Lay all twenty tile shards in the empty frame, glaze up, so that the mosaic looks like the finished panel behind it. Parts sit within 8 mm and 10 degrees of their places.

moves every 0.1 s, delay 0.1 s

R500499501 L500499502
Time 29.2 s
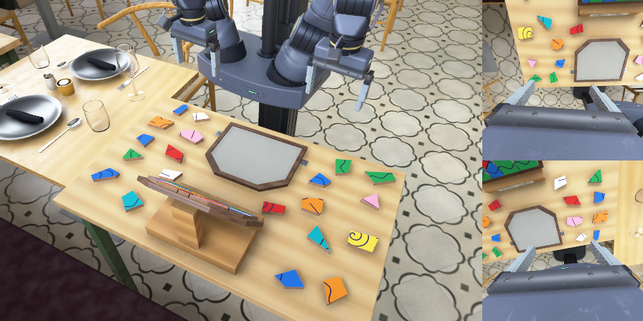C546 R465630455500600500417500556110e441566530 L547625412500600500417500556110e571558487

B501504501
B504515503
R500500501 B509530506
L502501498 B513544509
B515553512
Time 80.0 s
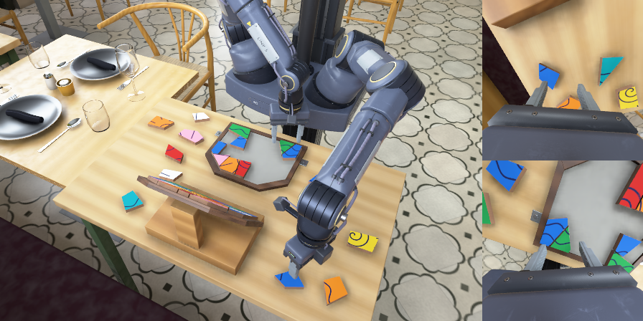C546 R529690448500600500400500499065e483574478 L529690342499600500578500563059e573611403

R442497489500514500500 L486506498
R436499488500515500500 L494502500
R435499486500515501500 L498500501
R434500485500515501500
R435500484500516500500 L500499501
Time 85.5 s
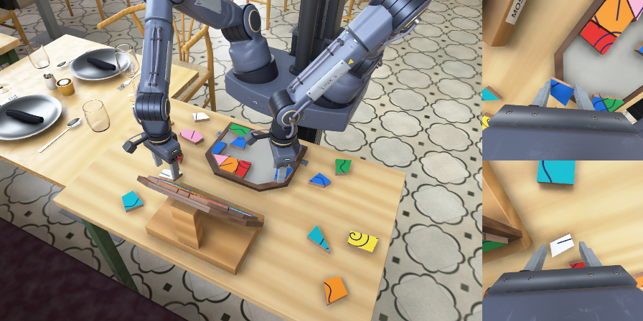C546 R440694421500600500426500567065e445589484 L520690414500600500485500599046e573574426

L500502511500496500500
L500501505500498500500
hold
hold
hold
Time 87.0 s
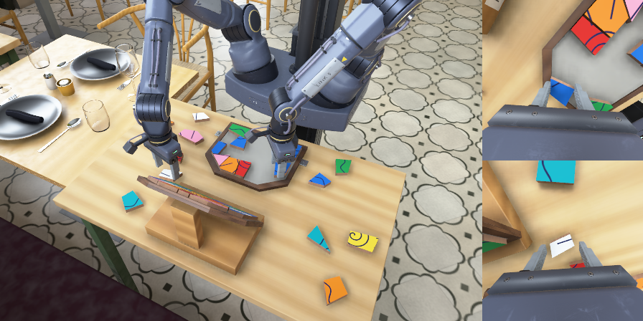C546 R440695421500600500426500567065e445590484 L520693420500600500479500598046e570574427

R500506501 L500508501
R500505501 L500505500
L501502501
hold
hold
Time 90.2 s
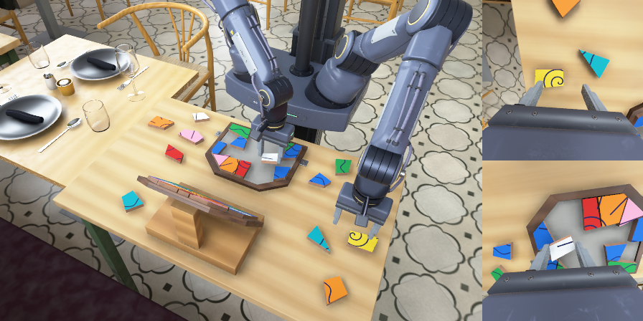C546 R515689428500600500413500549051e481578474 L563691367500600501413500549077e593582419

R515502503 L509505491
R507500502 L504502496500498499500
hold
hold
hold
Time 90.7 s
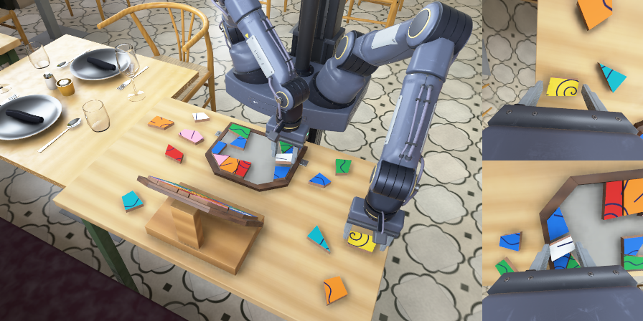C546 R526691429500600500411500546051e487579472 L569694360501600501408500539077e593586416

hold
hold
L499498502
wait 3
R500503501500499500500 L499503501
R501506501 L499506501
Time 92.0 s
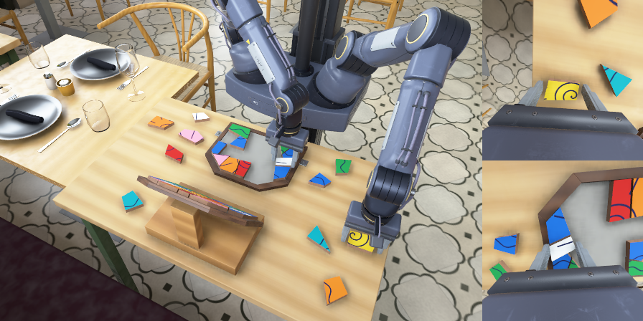C546 R526695429500600500410500544051e488581470 L568698361501600500408500539077e592588414

hold
hold
R499499501500500500510 L499499502499500500460
R500499501500500500505 L499499502499500500460
L500499501500500500460
L500498500500500500460
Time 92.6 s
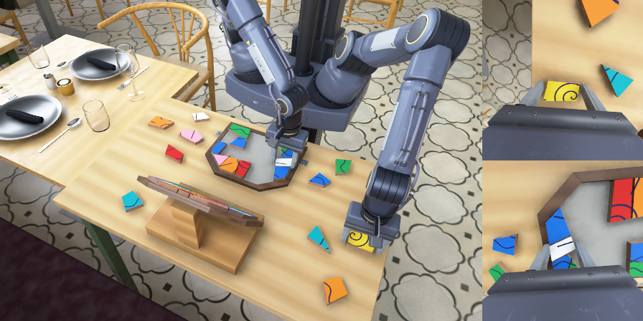C546 R526696429500600500410500545051e488582470 L568699361501600500408501539068e592588414

L500499501500500500490
L500499501500500500490
L500498501500500500490
R499495501 L500492501
R499490502 L499485502
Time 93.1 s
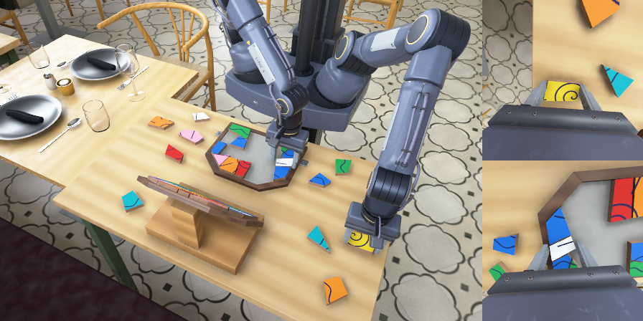C546 R526696429500600500410500545056e488582470 L568699360500600500408500539064e592588414

R496485504499502500500 L497479504500503500500
R490483506499504500500 L494476507500507500500
R476485512500510500500 L486479516500517500500
R461490519500516500500 L477486525500527500500
R449495526500521500500e471484524 L470493533500536500500
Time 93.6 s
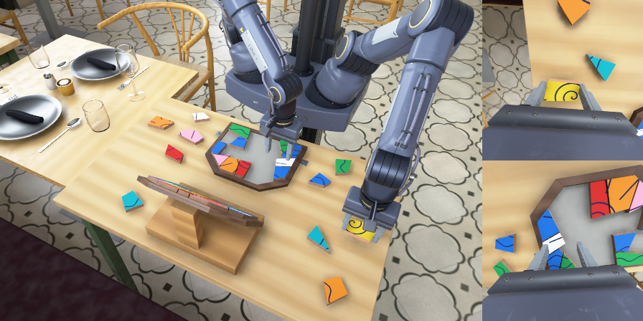C546 R519689433500600500415500553056e485576475 L565689365500600500416500554064e593582419

R442498529500524500500 L467497537500541500500
R439499531500525500500 L465499539500544500500
R439499531500526500500 L465499539500544500500
R439500531500526500500 L465499539500544501500
R439500531500526500500 L465499539500544501500
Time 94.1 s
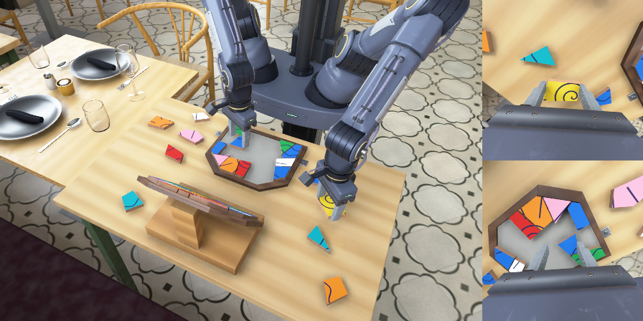C546 R492688446500600500442500582056e471568490 L549688382500600500468501595064e591577423

R439499531500525500500 L465499539500544500500
R439499530501525500500 L465499539500544500500e490503496
R440500530501525501500 L465499538500543500500
R441500530500525501500 L466499538501543500500
R442501529500524501500 L466499539501543500500
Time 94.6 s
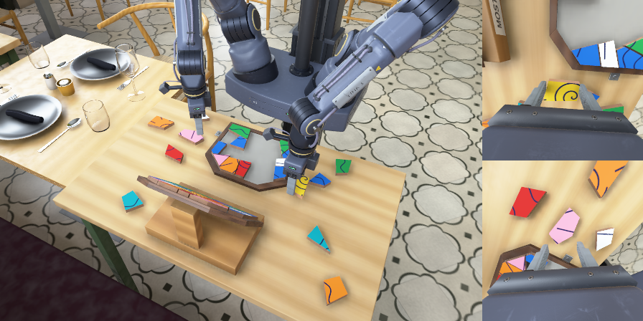C546 R460688463500600500485500599056e459564506 L531688402500600499547501589064e586577422

R442503528500524500500 L465499539500544500500
R449507525500521500500 L465499539500544500500
R456510523500519501500e482509507 L465499539500545501500
R469510516500514501500 L467500537500543501500
R477509512500510500500 L468502536500541501500
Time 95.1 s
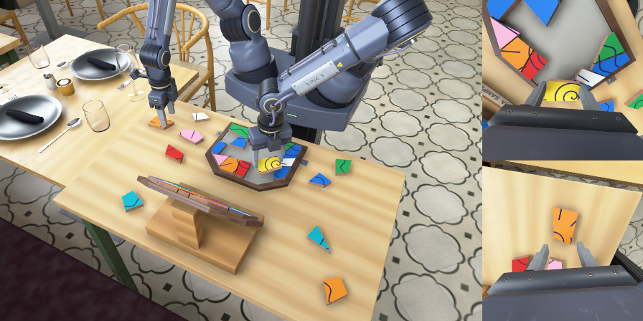C546 R431692478500600500528500596056e451566515 L511688424500600500598500521064e574580420

R487506507500505500500 L471504532500536500500
R494502503500502501500 L475506528500532500500
L482506521500524500500e479515495
R501499500 L489505515500516501500
R501499500500500500500 L493503509501510501500
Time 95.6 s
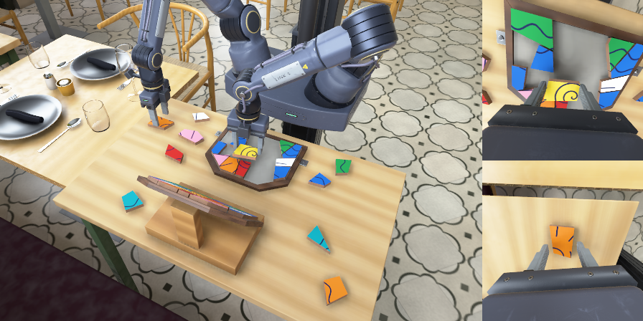C546 R426694480500600500535500594056e447568515 L498691439500600500594500465064e560587418

L497501505500505500500
hold
hold
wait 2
L501500500
R503499500 L502500499
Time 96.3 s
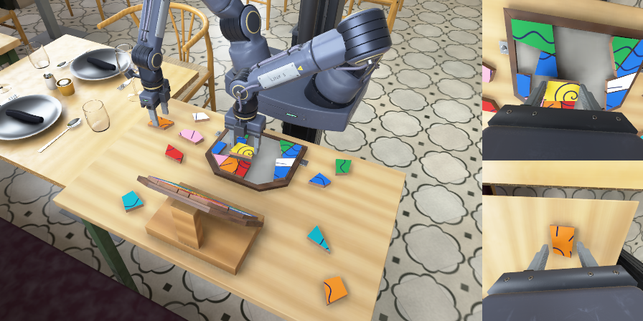C546 R426694480500600500535500594056e447568515 L497692440500600500591500459064e557589417

hold
hold
hold
R500503501 L501503500
R500506501 L501506500
R501509501 L501509500
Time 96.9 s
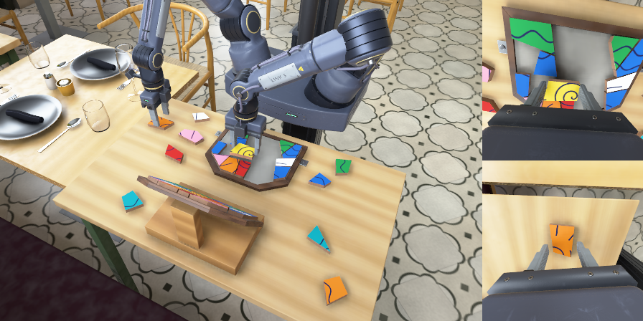C546 R426694480500600500535500594056e447569515 L497692440500600500591500459064e557589417

R501509501 L501509500
R501507500 L501508500
R501505500 L501505501
hold
hold
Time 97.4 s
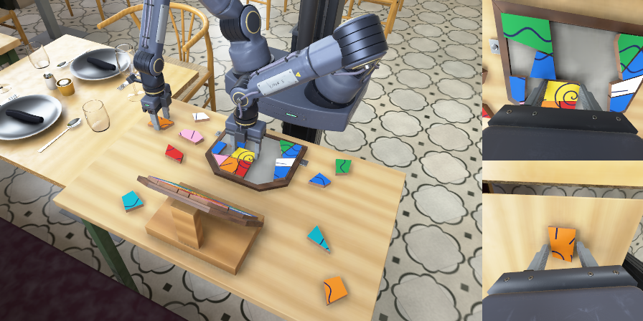C546 R426698480500600500535500594056e445571512 L497697440500600500591500459064e555591416

hold
R501499500500500500460 L501499500500500500510
R501499500500500500460 L501499500500500500507
R501499501500500500460
hold
hold
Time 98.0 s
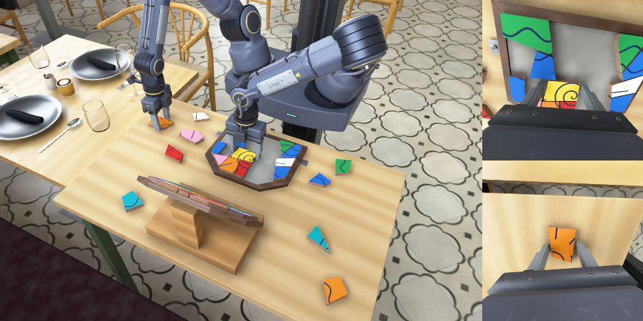C546 R427699480500600500535500594056e445571512 L497697440500600500591500459074e555591416

hold
hold
hold
R500499500500500500460
R500499500500500500490
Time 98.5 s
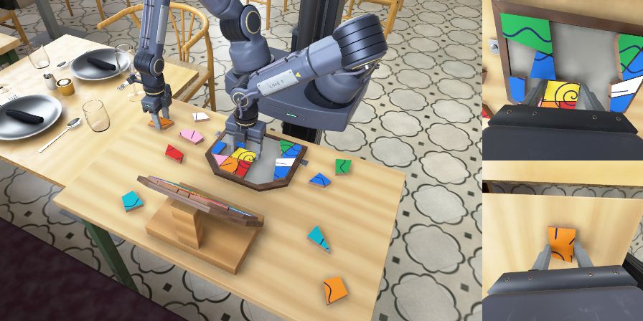C546 R427699480500600500535500594045e445571512 L497697440500600500591500459071e556591416

R501498500500500500490
R501493500500500500490 L501495501
R502486500 L501489500
R503479499500497501500 L504483499500497501500
R507476497500493501500 L509481497500493501500
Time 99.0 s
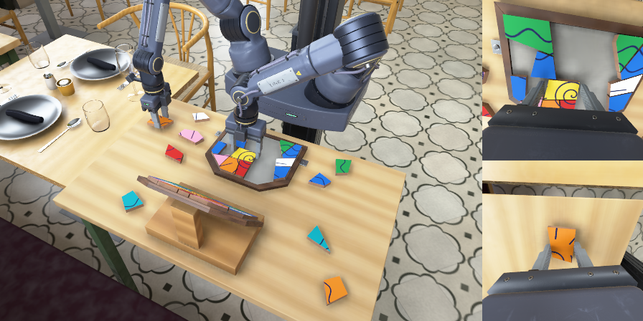C546 R426696480500600500535500594045e446570513 L497695440500600500591500459071e556590417

R515480492500483500500 L521484492500483500500
R524486487500473500500 L533489486500472500500
R531493482500464500500 L543495480500462500500
R536497479500458500500 L549498478500456500500
R537500478500456499500 L552499477500455500500
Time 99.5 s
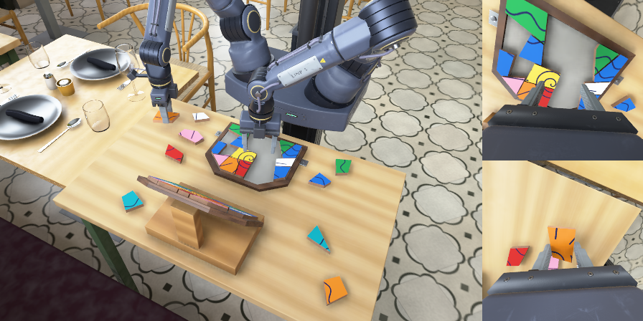C546 R435688474500600500499500600045e452565517 L510688434499600500600501496071e570581420

R537500477500455499500 L553500477500454500500
R537499478500456500500 L552501478501454500500
R538499478499456500500 L549503479501456499500
R538499478499456500500e498507484 L543507482500462499500e522495509
R537500478500456500500 L537510484500468499500
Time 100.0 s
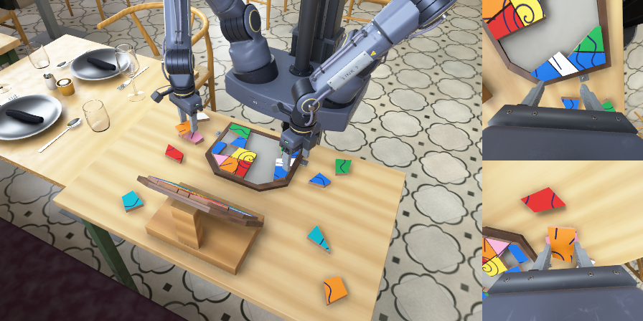C546 R454688462500600500427500568045e453567510 L536689422499600500571500570071e588572428

R536499478500456500500 L528511488500476500500
R537499478500455499500 L520509491499482500500
R536499479500456499500 L511505496499490500500
R536500479499456500500 L505502499500495500500
R536499478499456500500 L502500500
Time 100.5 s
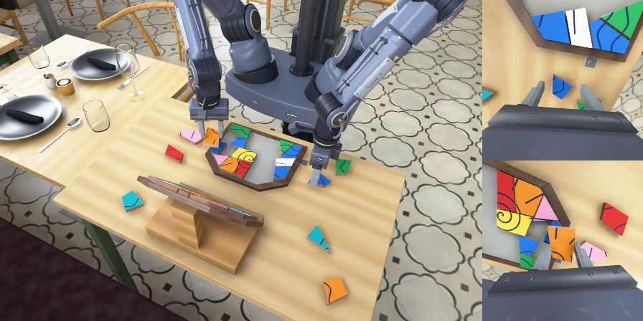C546 R473688450500600500400500495045e452572499 L549694415499600500538501593071e594572429

R537499478500456500500
R537499478500456500500
R536500479499456499500 L500500501
R536500479499456499500
R534502480500458500500e506522473
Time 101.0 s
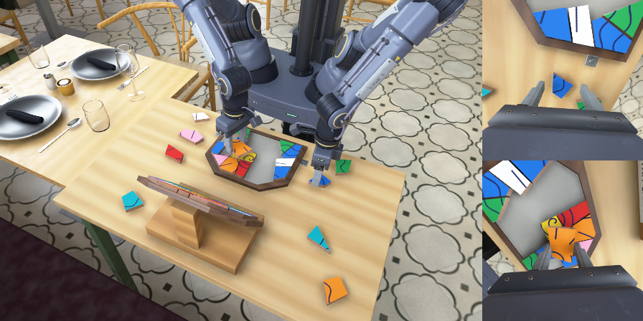C546 R492688438500600500434500425045e455579486 L550694415499600500536500593071e594572429

R531504482500463500500 L500499501
R527506485499468500500
R519506489499477500500
R513505493500483500500
R507503496500490499500
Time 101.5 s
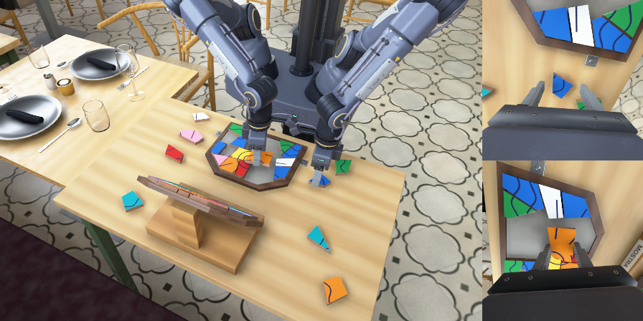C546 R507691429500600500491500400045e459589474 L550694415499600500536500593071e594572429

R504501498499495499500
hold
R500500502500500500500
hold
hold
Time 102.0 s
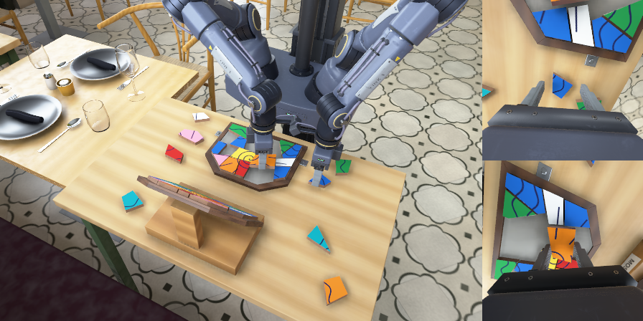C546 R509692427501600500501500400045e460591472 L550694415499600500536500593071e594572429

R500499501
hold
L499499502
R499499502
hold
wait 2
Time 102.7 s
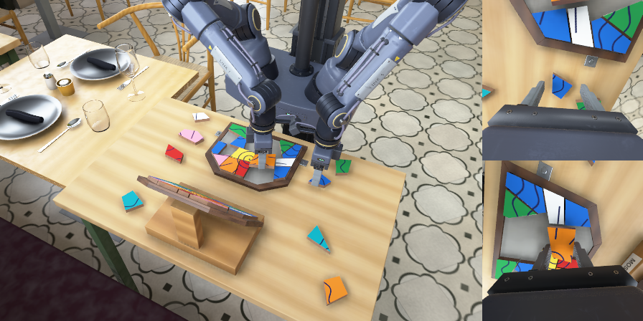C546 R509692428501600500500500400045e460591472 L549694415499600500536500593071e594572429

R500502501 L499503501500500499485
R500506501 L499506501
R500509500 L499508501
R500509500 L500509501
R500507501 L500507501
R500505502 L500505501
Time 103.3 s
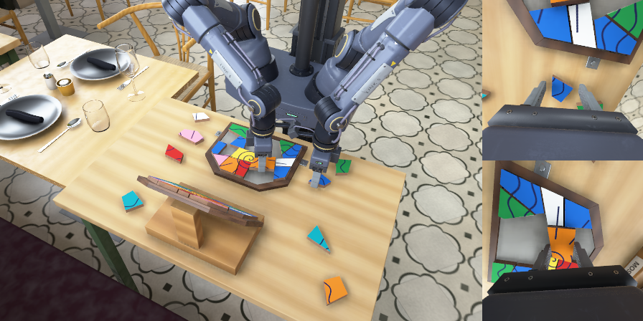C546 R509695427501600500500500400045e460592471 L549697415500600500536500593058e591574426

L500502501
hold
hold
R499499501500500500510 L500499501500500500460
R499499501500500500507 L500499501500500500460
L500499501499500500460
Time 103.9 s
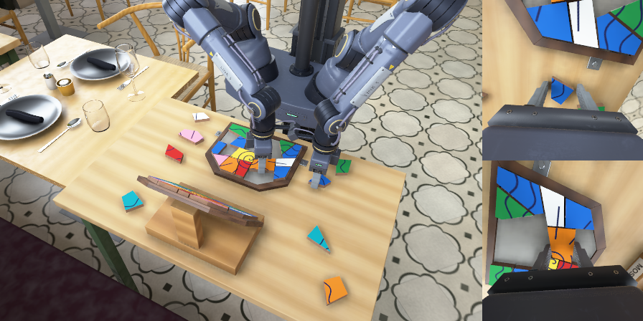C546 R509697428501600500501500400045e460593470 L549699415500600500536500593056e591575425

L500499501499500500460
L500499501500500500490
L500499501500500500490
R500499501 L499499501500500500490
R500494501 L499493501
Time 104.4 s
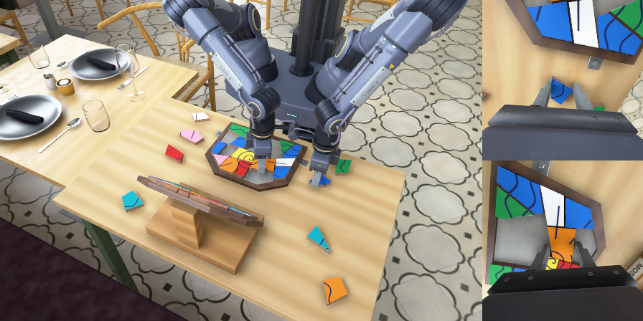C546 R508697427501600500500500400052e460593470 L549699415500600500536500593043e591574426

R500489501 L499486502
R496483502500501500500 L498479505500499500500
R490481503500503501500 L494477509500498500500
R474484506500506501500 L484480519500494500500
R459490509500510500500 L474487530500491500500
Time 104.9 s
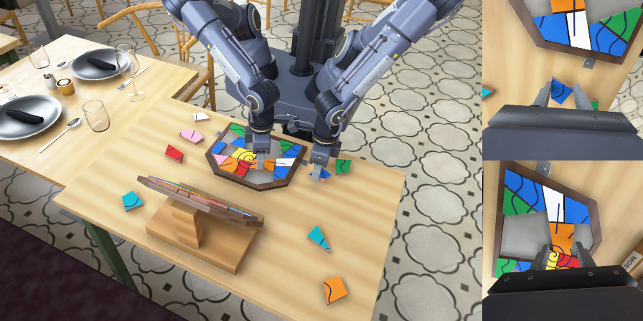C546 R507691428500600500499500400052e459589473 L548692417500600500535500594043e593570431

R445495512500514500500e469493529 L465494540500488500500
R438498513500516500500 L460498546500486500500
R436500514500516500500 L459500547500486500500
R434500514500516500500 L460502546500486500500
R436501514500516500500 L465505541500487501500
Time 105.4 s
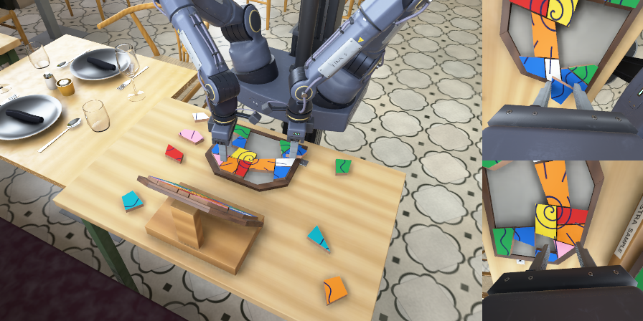C546 R479688434500600500475500403052e445585488 L531688437500600499515501599043e578567434

R439503513500516500500 L471506534501489501500
R446507512500514501500 L478506526501492501500e469506502
R454510510500512501500 L484505518500494500500e477505501
R467510506500509501500 L492503510
R476509505500506500500 L497502506500498500500
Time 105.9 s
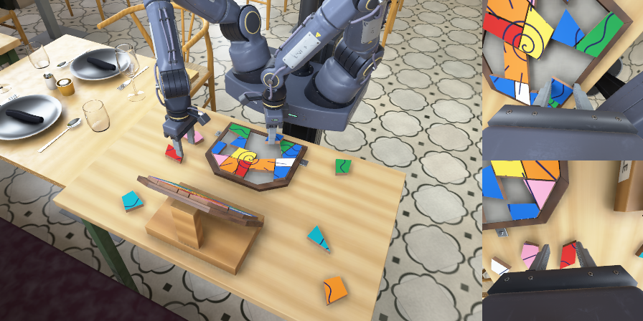C546 R450691440500600500451500413052e436585501 L517691453500600499497501600043e559569436

R487505503500503500500
R494502502 L500500501
R499500501
hold
hold
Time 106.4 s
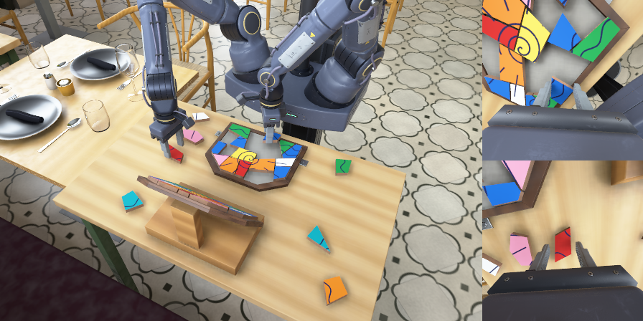C546 R442694442501600500445500416052e434587503 L516692454500600500495500600043e557569437

R501499500
hold
hold
L502499500
R502499500
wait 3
